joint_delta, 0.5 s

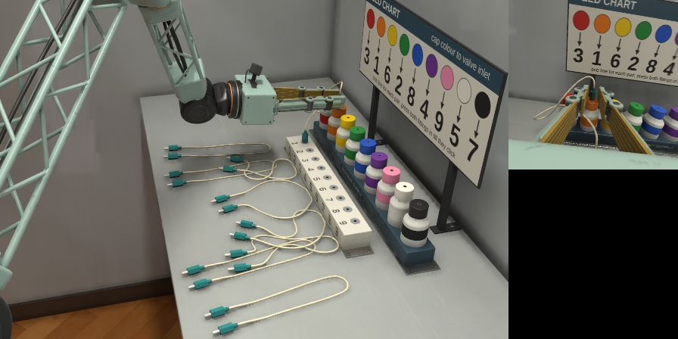R joints 34 51 104 -119 70 -23, 673 -769 999, 0 -99 -12, -100 0 0, 26. Torso joints 37. Base. Camera -559 -277 1630, 82 -19 -54, -24 -97 -1

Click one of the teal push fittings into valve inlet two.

R487431497617380393500
